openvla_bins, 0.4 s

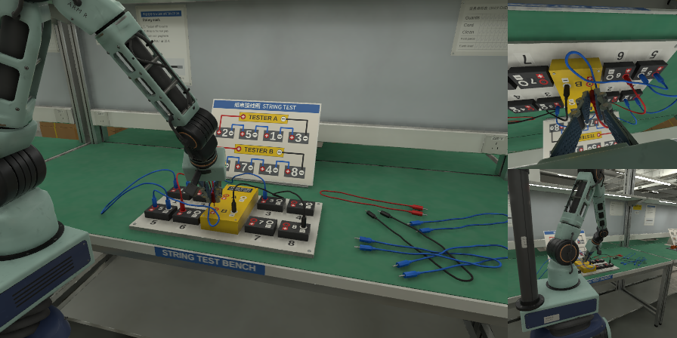R -112 73 903, 1 55 83, -100 1 1, 12. Base. Camera 1357, -1 -93 -37

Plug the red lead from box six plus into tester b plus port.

130 135 132 129 128 129 0 128 128 128
